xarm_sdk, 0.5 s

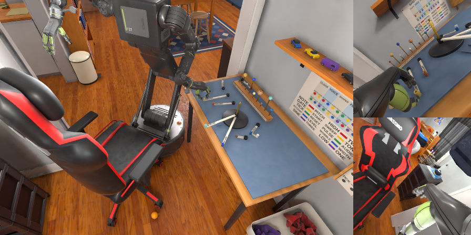R 380 -291 1110, 0 0 -100, 100 0 0, 96, tips 15 -12 123, 21 106 124, 4 106 125, -13 107 122, -28 104 102. L 19 415 741, -17 26 -95, 52 -79 -31, 26, tips 15 -27 124, 24 -67 125, 6 -67 125, -10 -40 66, -21 -39 60. Base. Camera 971 679 1604, -60 -30 -74, -44 90 -1
right.set_servo_cartesian([379.7, -290.9, 1109.6, 179.9, -0.2, 90.0])
right.set_gripper_position(850)
right.move_thumb(14.9, -12.1, 123.1)
right.move_index(21.1, 105.7, 124.2)
right.move_middle(3.9, 106.3, 125.3)
right.move_ring(-12.5, 106.7, 121.6)
right.move_little(-28.1, 104.4, 102.2)
left.set_servo_cartesian([19.3, 414.8, 741.5, -161.9, -0.4, 33.3])
left.set_gripper_position(226)
left.move_thumb(15.3, -26.7, 123.9)
left.move_index(23.5, -67.0, 125.2)
left.move_middle(5.9, -67.4, 124.7)
left.move_ring(-9.7, -40.2, 66.2)
left.move_little(-21.5, -38.6, 59.9)
base.move(0.0, 0.0, 0.0)

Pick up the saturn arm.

right.set_servo_cartesian([379.8, -291.0, 1109.6, 179.8, -0.1, 90.0])
right.move_thumb(14.9, -12.0, 123.1)
left.set_servo_cartesian([19.9, 414.8, 729.3, -161.9, -0.4, 33.3])
left.set_gripper_position(228)
left.move_thumb(15.0, -26.8, 124.0)
left.move_index(23.5, -67.0, 125.1)
left.move_middle(5.8, -67.5, 124.6)
left.move_ring(-9.7, -40.5, 66.1)
left.move_little(-21.3, -38.6, 59.9)
